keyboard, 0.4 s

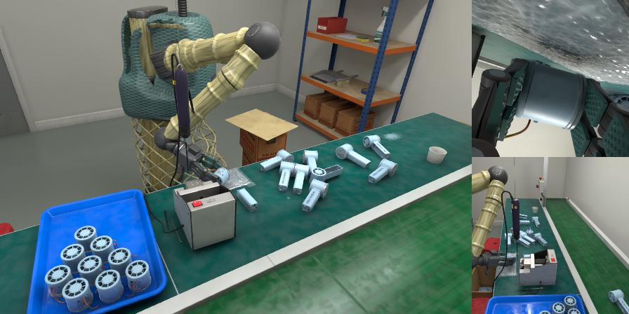R -57 625 900, 82 40 -42, 45 1 89, 51. Camera 672, 1 52 85, 100 -2 0

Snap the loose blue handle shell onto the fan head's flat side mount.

> a1 f10 k1 l2 x10
